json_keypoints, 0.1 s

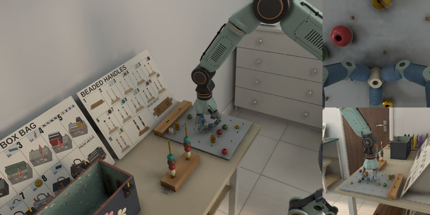R 491 -62 819, -1 0 -100, 100 9 -1, 16, tips 0 -17 132, 14 8 132, -13 7 132. Base. Camera 231 906 1610, 35 -75 -56, -93 -36 -10
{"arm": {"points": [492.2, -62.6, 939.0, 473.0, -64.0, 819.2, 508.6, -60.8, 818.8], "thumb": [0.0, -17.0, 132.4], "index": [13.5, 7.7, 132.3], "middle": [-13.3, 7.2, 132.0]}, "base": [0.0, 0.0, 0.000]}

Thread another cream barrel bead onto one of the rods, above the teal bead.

{"arm": {"points": [492.2, -62.6, 946.0, 480.2, -63.4, 826.1, 501.4, -61.4, 825.9], "thumb": [0.0, -14.8, 131.3], "index": [9.9, 5.8, 130.2], "middle": [-10.6, 5.8, 130.2]}, "base": [-0.1, 0.0, 0.000]}
